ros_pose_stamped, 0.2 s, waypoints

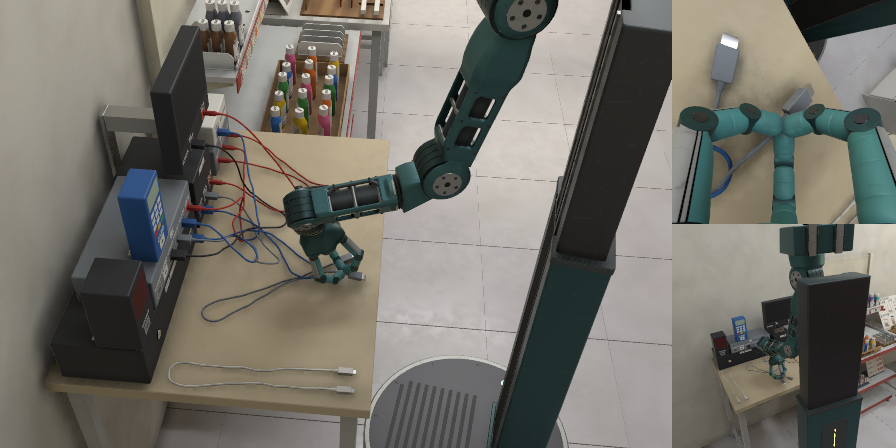R 319 66 28, -45 -3 -89, -51 83 23, 1, tips 0 -10 137, 6 4 136, -8 5 138. Base. Camera 69 1140 1220, 18 -70 -69, -97 -26 1
pose: {position: {x: 0.3192, y: 0.0656, z: 0.0279}, orientation: {x: 0.290, y: -0.928, z: -0.053, w: 0.228}}
gripper: {position: 0.0011}
thumb: {thumb_x: 0.0000, thumb_y: -0.0100, thumb_z: 0.1371}
index: {index_x: 0.0061, index_y: 0.0035, index_z: 0.1363}
middle: {middle_x: -0.0081, middle_y: 0.0047, middle_z: 0.1377}
base: {forward: 0.0000, left: 0.0000, turn_left: 0.000}

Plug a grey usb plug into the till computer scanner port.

pose: {position: {x: 0.3191, y: 0.0658, z: 0.0276}, orientation: {x: 0.290, y: -0.928, z: -0.053, w: 0.229}}
gripper: {position: 0.0000}
thumb: {thumb_x: 0.0000, thumb_y: -0.0092, thumb_z: 0.1371}
index: {index_x: 0.0025, index_y: 0.0018, index_z: 0.1369}
middle: {middle_x: -0.0070, middle_y: 0.0041, middle_z: 0.1367}
base: {forward: 0.0001, left: 0.0000, turn_left: 0.000}
